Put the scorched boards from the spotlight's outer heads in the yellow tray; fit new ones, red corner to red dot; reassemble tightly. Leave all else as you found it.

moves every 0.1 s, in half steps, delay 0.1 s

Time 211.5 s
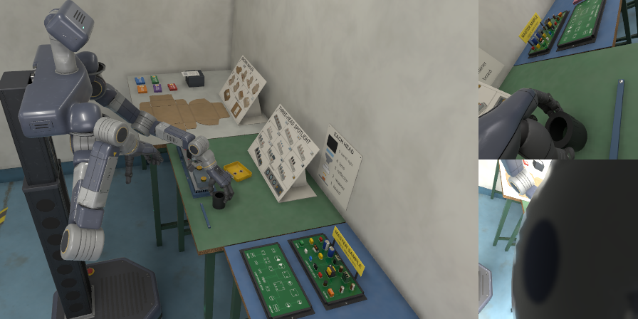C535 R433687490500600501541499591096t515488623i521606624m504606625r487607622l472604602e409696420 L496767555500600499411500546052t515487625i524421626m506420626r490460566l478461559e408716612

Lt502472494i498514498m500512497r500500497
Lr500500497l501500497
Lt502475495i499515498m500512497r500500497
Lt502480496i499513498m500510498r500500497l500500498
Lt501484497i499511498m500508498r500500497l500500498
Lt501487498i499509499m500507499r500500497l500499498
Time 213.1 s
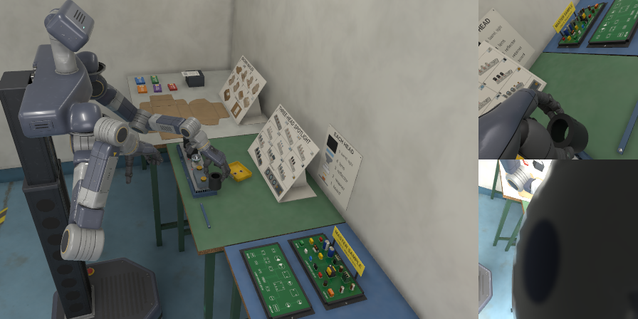C535 R433687490500600501541499591096t515488623i521606624m504606625r487607622l472604602e409696420 L488744570500600499400500508050t515486624i524422626m506420625r490457556l478458551e401719617

L448472599501420502500t501489499m500505499e465520499
L447480601501420502500t501488499i499506499e472514498
L445486602501420502500m500506499e476512497
L445492596501422502500
L450496590501428502500
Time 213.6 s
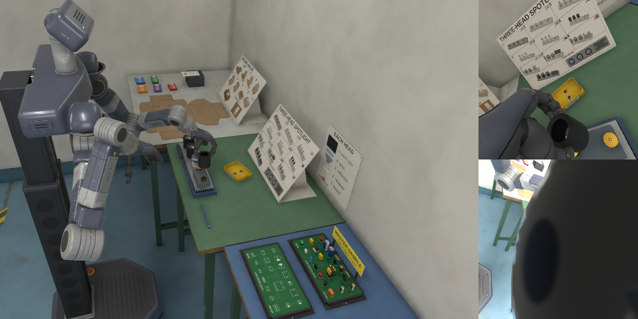C535 R433687490500600501541499591096t515488623i521606624m504606625r487607622l472604602e409696420 L474738597501600499422500438050t515486624i524422625m506421625r490457556l478458551e392723616

L459500575500440503500
L470502554500458503500
L482508534501474502500
L489518518501486502500
L492518506
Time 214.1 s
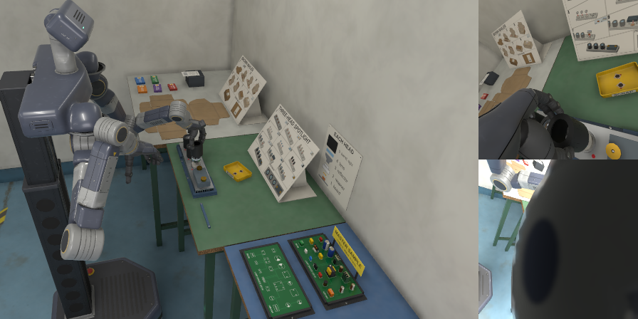C535 R433687490500600500541499591096t515488623i521606624m504606625r487607622l472604602e409696420 L466739612501600499455499411050t515486624i524422625m506421625r490457556l478458551e389725614

hold
hold
L500500500
hold
hold
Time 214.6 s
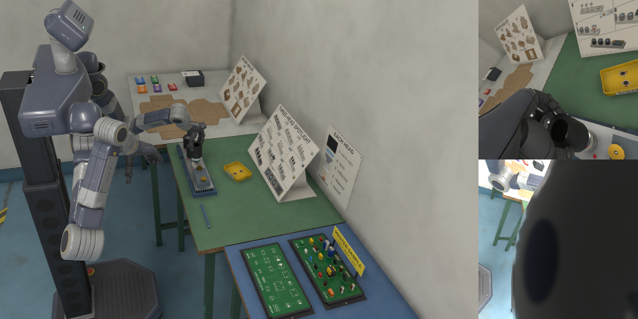C535 R433687490500600500541499591096t515488623i521606624m504606625r487607622l472604602e409696420 L466741613500600499456499410050t515486624i524422625m506421625r490457556l478458551e388726614

L497514503501500502500
L498530504500500503500e492502499
L497536503500500503500e487504498
L498538501t500488499m501505499e485508492
L497540500e482510489
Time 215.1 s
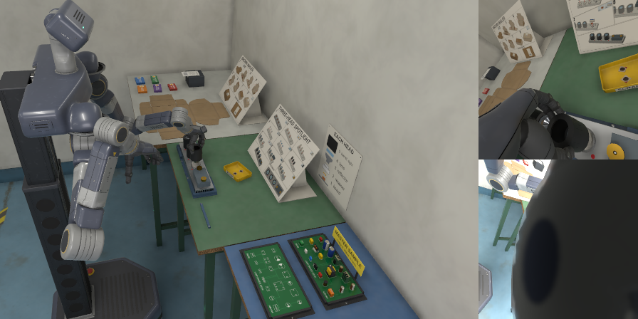C535 R433687490500600501541499591096t515488623i521606624m504606625r487607622l472604602e409696420 L466748613498600500456499410050t515486624i524422625m506421625r490457556l478458551e386727613

L497536500
L497526500
L498516501
L497512503
L495514504
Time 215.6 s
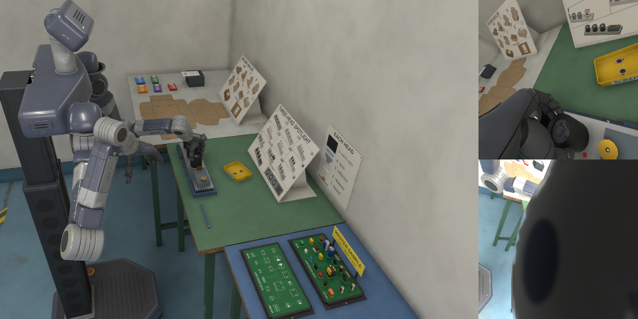C535 R433687490500600501541499591096t515488623i521606624m504606625r487607622l472604602e409696420 L466755613499600500455499411050t515487625i524423625m507422625r490457556l478458551e383728611

hold
Lt500485498
hold
Li499506499
L497508503500506500500m500504499
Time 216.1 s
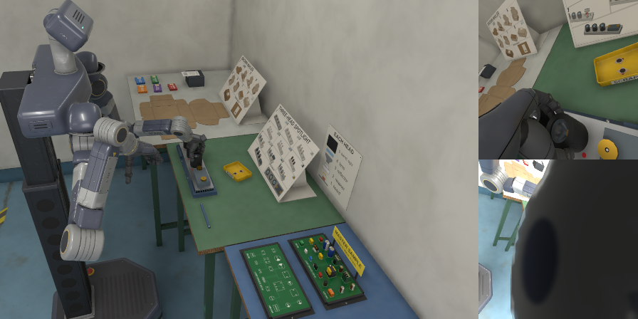C535 R433687490500600501541499591096t515488623i521606624m504606625r487607622l472604602e409696420 L466756613499600500455499411050t515487624i524422625m507422625r490457556l478458551e382728610

L497506503500544500500
L497504500500586500500t501484498e426518484
L497502500500604497500i499507500
L498502501500608497500t501484498m500505499e444502503
L500502500500608500500
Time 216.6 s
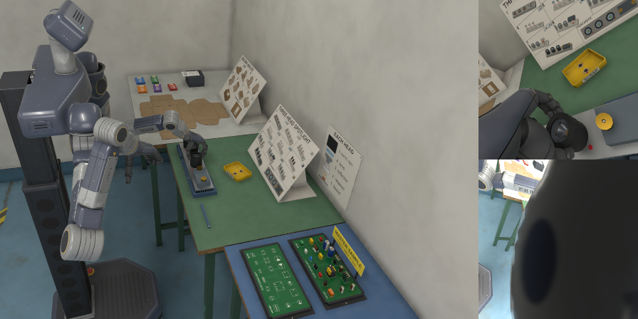C535 R433687490500600501541499591096t515488623i521606624m504606625r487607622l472604602e409696420 L466755612499600500407500464050t515486624i524422625m506422625r490457556l478458551e368731609

L498504501500608500500
L498504501499610498500t500486498
L497504500498610501500
L497504500498608501500
L498504501497608500500
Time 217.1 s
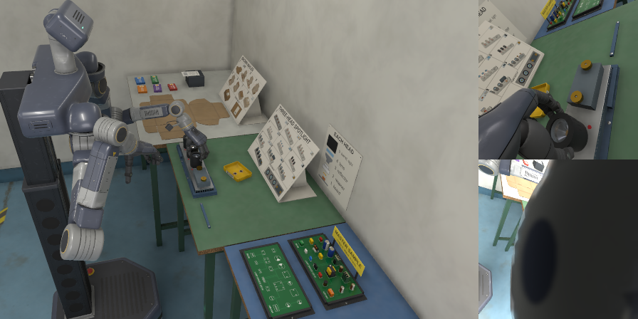C535 R433687490500600501541499591096t515488623i521606624m504606625r487607622l472604602e409696420 L466756612499600501421499562050t515486624i524422625m506422625r490457556l478458551e372718631

L498502501499608498500
L497502500500608500500
L497502500498610501500e602434521
L497502500498610501500
L497502500500608500500
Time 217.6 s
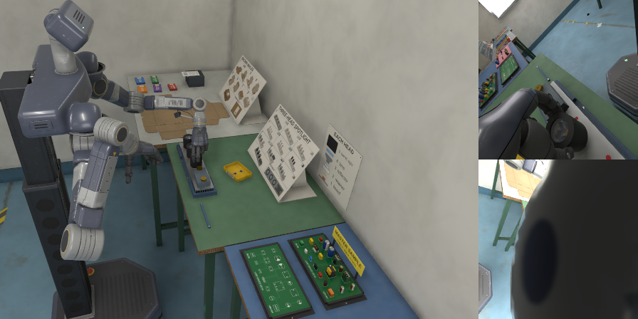C535 R433687490500600500541499591096t515488623i521606624m504606625r487607622l472604602e409696420 L466756612500600501512499599050t515486624i524422625m506421625r490457556l478458551e397702639

L497502500500602500500t501490500i499506500m500504500
L497502500500566500500t500497500i500502500m500501500
L497502500500528500500t500501500i500499500m500499500
Lt499502500i500498500m500498500
L497500500500496500500t499503500i500497500m500497500
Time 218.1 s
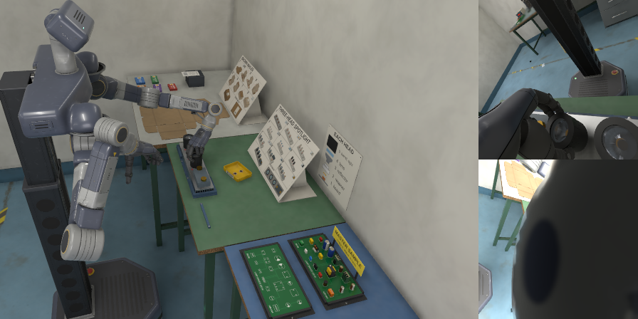C535 R433687490500600500541499591096t515488623i521606624m504606625r487607622l472604602e409696420 L466756612500600500559499581053t515488624i524420626m506420625r490457556l478458551e410696635

L497500500500456500500t500504500i500496500m500496500e467512517
L498500501500414500500t500505500i500494500m500495500r500502503l500501504
L496500501500396500500t500503500m500496500r500503504l500501503
L496500501499392498500r500500505l501502506e397556509
L498500501499392498500r500501504l500501503
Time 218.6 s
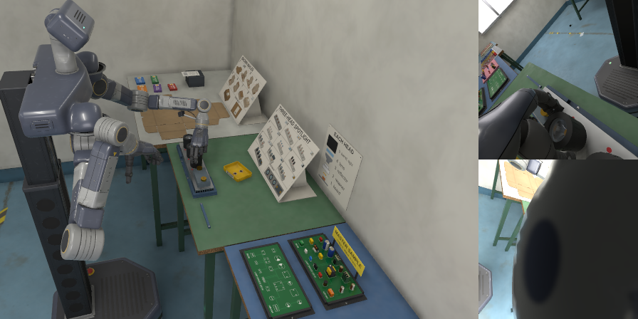C535 R433687490500600501541499591096t515488623i521606624m504606625r487607622l472604602e409696420 L466757613500600501488499599064t515493624i524414626m506414625r490459560l478460555e390706639

L499500498500394500500i499500500r500500502l500500503
L499500498500394500500r500500502l500500502
L499500498502394499500r500500502l501501502e423556450
L499498498502394499500r500500502l501500501
L499498498499394498500r500500502l501500501
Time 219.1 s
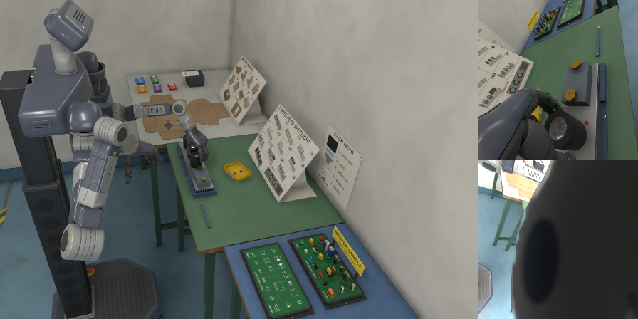C535 R433687490500600500541500591096t515488623i521606624m504606625r487607622l472604602e409696420 L466757613500600501409499541065t515493624i523414626m506414625r490459564l479461559e368722627

L499500498499392498500r500500502
L499500498500392500500
L499500498501394502500
L497502500503394503500t500498500i500502499m500502500e543508476
L497504500503392503500t501494500i500501500
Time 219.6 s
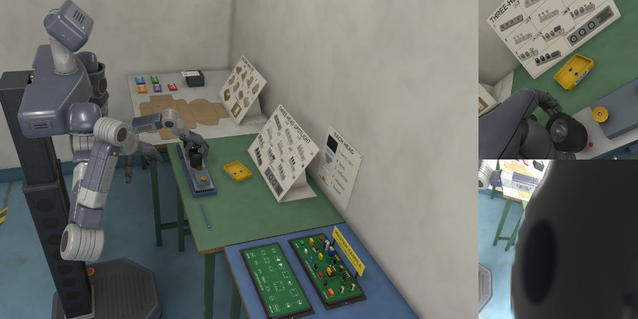C535 R433687490500600500541499591096t515488623i521606624m504606625r487607622l472604602e409696420 L466756612500600499418500443064t515493624i523414625m506414625r490459566l479461560e370731608

L498502501501400502500t500496500i500502500m500503500
L497500500501436502500t500495500i500505500m500505500
L497500500501474502500t500495500
L497500500501492502500t500501500i500505500m500505500
Lt501495500i500502500m500501500
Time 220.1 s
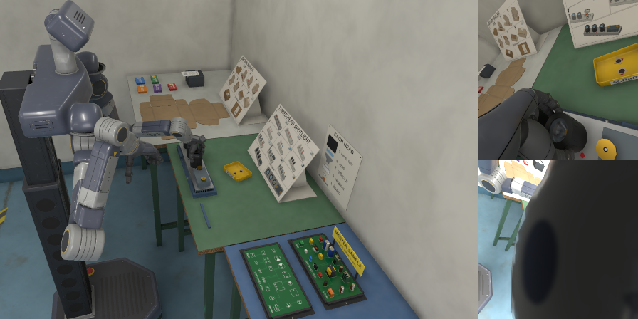C535 R433687490500600500541499591096t515488623i521606624m504606625r487607622l472604602e409696420 L466756612500600500456500410053t514488624i523420625m506420625r490459566l479461560e381729609

Lt502484498i500506499m500506499r500500498l500500498
Lt503472495i499511499m500511498r500500497
L498500501500508500500t503471494i499513498m500512497r500500497l501500497
L498500501500546500500i499514498m500513497r500500497e459506498
L498502501498586501500t502476496i499512499m500511498r500500497l501500498
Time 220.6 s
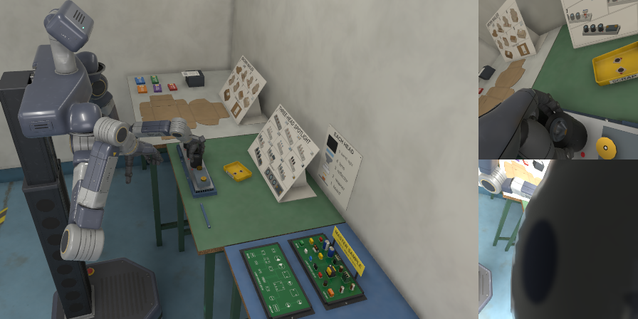C535 R433687490500600501541499591096t515488623i521606624m504606625r487607622l472604602e409696420 L466757612500600500443500418049t515486624i524422625m506422625r490460562l479461556e378730609

L498500501500604500500t501479497i499510499m500509498r500500497l500500498e430510489
L497500500500608500500t501482497i499508499m500507498r500500497l500500498
L497502500499608498500t500486498i500507499m500506499l500500498e467484544
L497502500499608498500t500488498i500506499m500505499r500499497l500499498
L497502500500608500500t500489499l500499498
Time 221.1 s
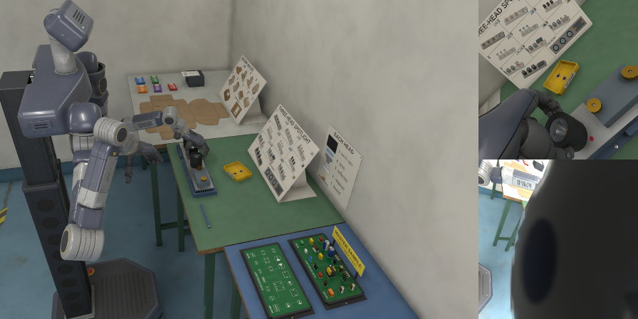C535 R433687490500600501541499591096t515488623i521606624m504606625r487607622l472604602e409696420 L466757612500600501400500505050t515486624i524421625m506421625r490460558l479460553e366727617

L497502500498608501500
L496502501498608501500t500487499m500506499r499499499l500499499
L496502501498608501500t500485498i499507499
L497500500498608501500i499508500m500507499r500499499l500499499
L497500500498608501500m500508499r500499499
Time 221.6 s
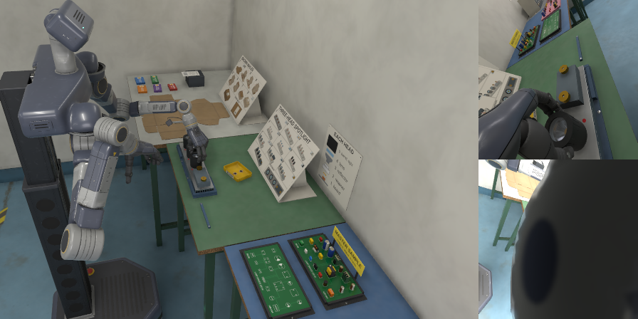C535 R433687490500600501541499591096t515488623i521606624m504606625r487607622l472604602e409696420 L466757613500600501452499588050t515485624i524421625m506421625r490458556l478459551e380711638

L497500500498610501500
L497500500500610503500
L498500501501608502500e608440484
L497500500500600500500t500490499i500506499m500506499
L497500500501564502500t500497500i500502500m500502500
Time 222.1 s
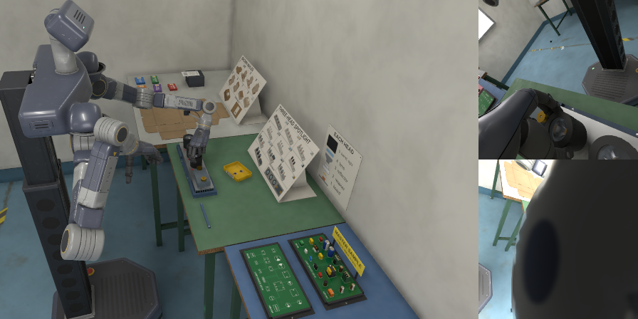C535 R433687490500600500541499591096t515488623i521606624m504606625r487607622l472604602e409696420 L466757613501600500549500587050t514486624i524421626m506421625r490458556l478458551e407696636

L498500501501526502500t500501500i500499500m500499500
L498500501500508500500t500502500i500497500m500498500
L496500501500494500500t500503500i500497500m500497500
L497500500501454502500t500504500i500496500m500496500e465514517
L497500500500414500500t500505500i500495500m500495500r500500503l500502504
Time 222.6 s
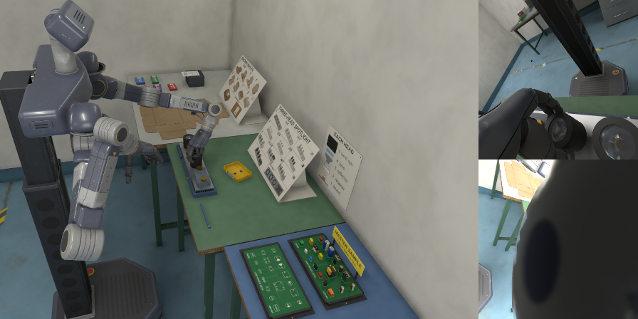C535 R433687490500600500541499591096t515488623i521606624m504606625r487607622l472604602e409696420 L466757613500600501546500589058t515490624i524417626m506417625r490458556l478458551e407696637

L497498500502396499500r500501504l500501503
L497498500502392499500r500502507l501502506e397554512
L497498500499394498500r500500504l501501504
L497498500499394498500r500500503l500500503
L499500498500394500500r500500502l500500502e411554466
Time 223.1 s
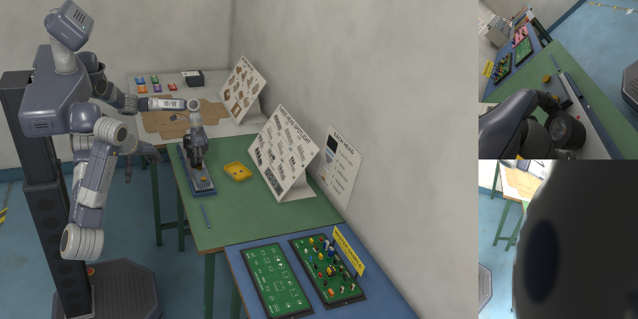C535 R433687491500600500541499591096t515488623i521606624m504606625r487607622l472604602e409696420 L466757613499600501449499586065t514493624i524413626m506414625r490459563l479461558e379712638

L497500497500394500500r500500502
L497498497500394500500r500500502
L500498497500392497500r500501501
L502498499502392499500r500501501l500500501
L500500500500394500500
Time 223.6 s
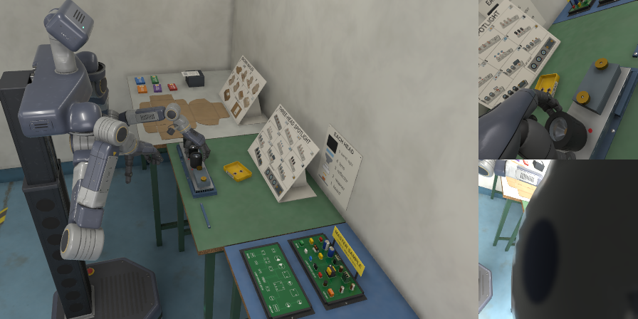C535 R433687490500600500541500591096t515488623i521606624m504606625r487607622l472604602e409696420 L466757613500600500400500501065t514493624i524413626m506414625r490460566l478461559e365727618

L497502500501394502500
L496502498501392502500t501497500i500503500m500502500e544512468
L497502500501392502500t501494500i500502500l501500499
L497502503501400502500t500497500i500502500m500503500l501500500
L497502500501436502500t500495500i500505500m500505500
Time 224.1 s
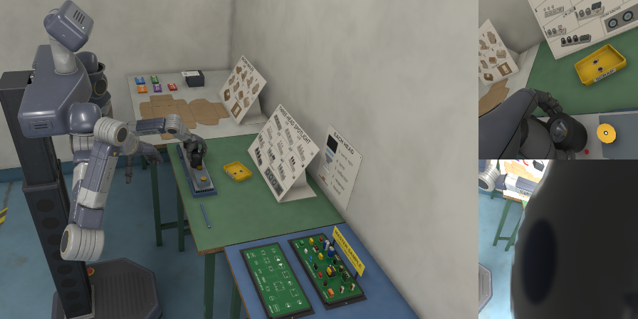C535 R433687490500600500541499591096t515488623i521606624m504606625r487607622l472604602e409696420 L466757613501600499445500416059t515489624i524415626m506416625r490460566l479461559e378730610

L497500500503474503500t500501500m500505500
Lt500501500i500505500m500505500
Lt500496500i500501500m500501500
L497502500500500500500t501483498i499507499m500506498r500500498l500500498
Lt502472495i499512498m500512497r500500497
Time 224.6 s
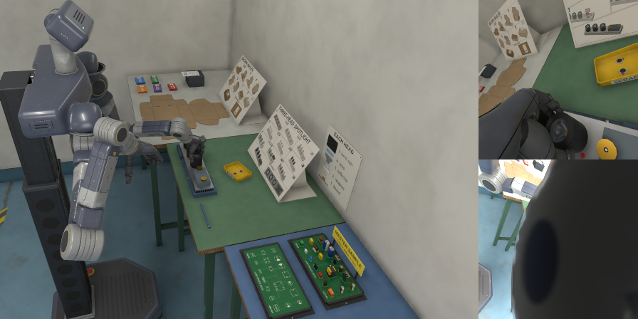C535 R433687490500600500541499591096t515488623i521606624m504606625r487607622l472604602e409696420 L466757613500600500456501410051t515487624i524421625m506421625r490460565l479461559e381729610

Lt502470494i499514498m500514497r500500497l501500497
L498500501500508500500t502474495i499513498r500500497
L498500501498546501500t501478496i499511498m500512497r500500497l501500497e462506501
L497502500498586501500t501481497i499508499m500509498r500500497
L497500500500604500500t501484498i499507500m500507499r500500497l500500498e428510490
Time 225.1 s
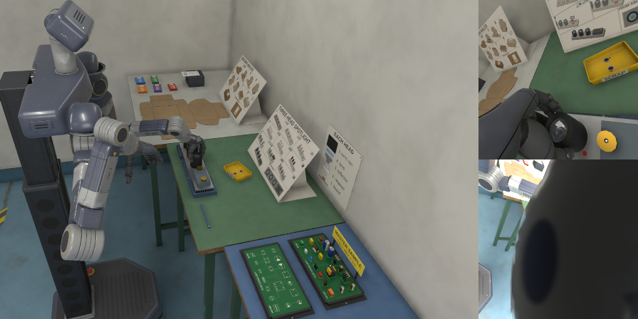C535 R433687490500600501541499591096t515488623i521606624m504606625r487607622l472604602e409696420 L466757613499600500428499430049t515486624i524422625m506422625r490460560l479461555e373730609

L497500500500608500500t501486498i499506499m500506499r500499497l500500498
L497500500500608500500t500488499l500499498e466480550
L497502500499608498500t500489499i499506499
L497502500497608500500i500505500r499499499l500499499
L496502501498608501500t500488499r499499499l500499499
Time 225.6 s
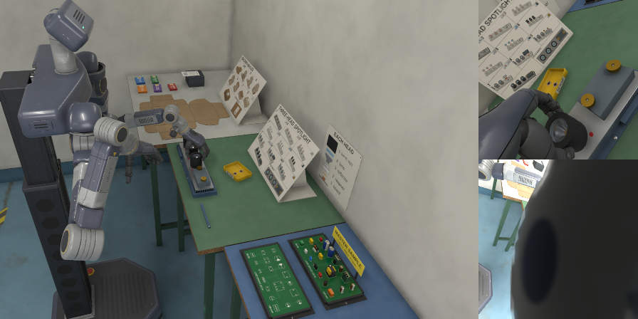C535 R433687490500600501541499591096t515488623i521606624m504606625r487607622l472604602e409696420 L466757612500600501403500525050t515487624i524422625m506422625r490459557l479460552e366723624

L496502501498608501500t500487499i500506500
L496502501498608501500r500499499l500499499
L496502501498608501500t499488498i499507499
L496500501498608501500r500499499
L498500501498608501500
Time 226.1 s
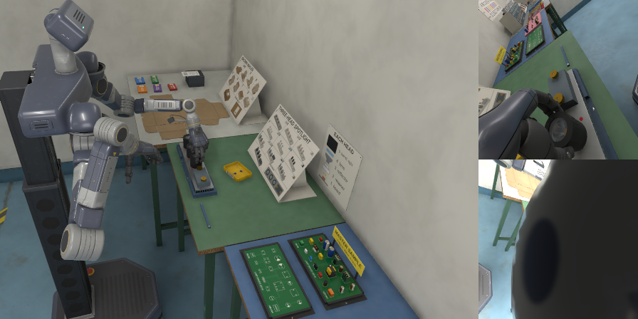C535 R433687490500600501541499591096t515488623i521606624m504606625r487607622l472604602e409696420 L466757612500600501472499596050t515486624i524421625m506421625r490458556l478458551e386707640

L498500501500608500500e609440499
L498500501500608500500
L498500501501600502500t500490499i499505499m500506499
L498500501501566502500t500497500i500502500m500502500
L498500501501528502500t500501500i500499500m500499500
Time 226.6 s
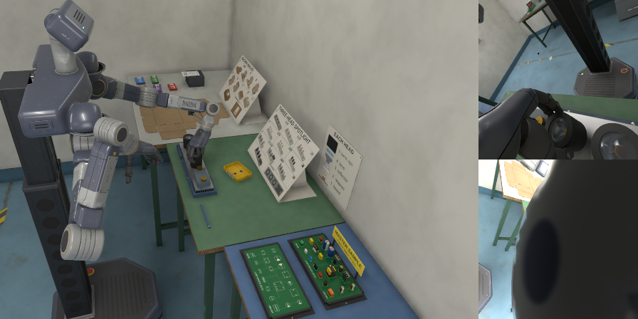C535 R433687490500600500541499591096t515488623i521606624m504606625r487607622l472604602e409696420 L466757612500600500556500583051t515486624i524421625m506421625r490458556l478458551e410695636

Lt500502500i500498500m500498500
L496500501501494502500t500503500i500497500m500497500
L497500500500456500500t500504500i500496500m500496500e463514518
L499498498500414500500t500505500i500495500m500495500r500500503l500502504
L497498500500396500500i500496500r500501504l500501503
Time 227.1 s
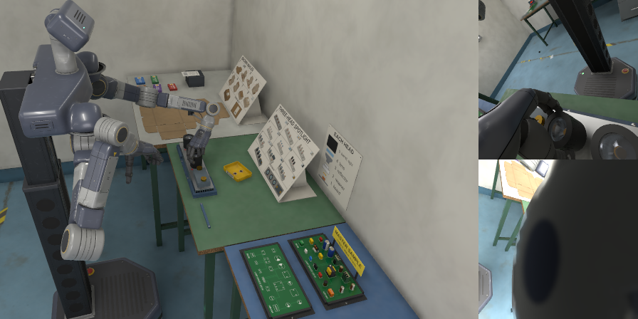C535 R433687490500600501541499591096t515488623i521606624m504606625r487607622l472604602e409696420 L466757613500600501529500596061t515491624i524415625m506415625r490458557l478459552e402699639

L496498501502392499500m501498500r500502507l501502506e394552514
L497498500500392497500r500500504l501501504
L499498498499394498500r500500503l501501504
L499498498500394500500r500500502e412552470
L499500498500394500500r500500502
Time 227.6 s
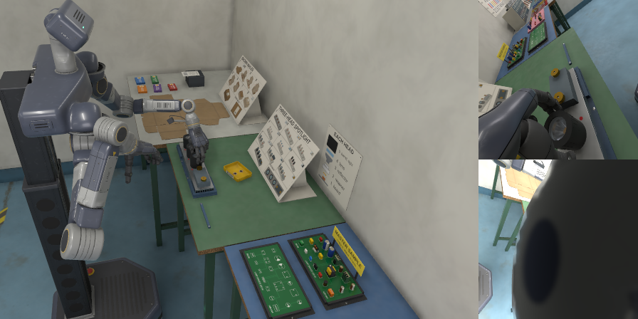C535 R433687490500600500541500591096t515488623i521606624m504606625r487607622l472604602e409696420 L466757613499600501433499574065t515493624i524413625m507413625r490459564l479461559e375714637

L497500497499394498500r500500502l500500501
L497498497499394498500r500501501
L499498498500392500500r500501501
L500500500501392502500
L500500500501394502500
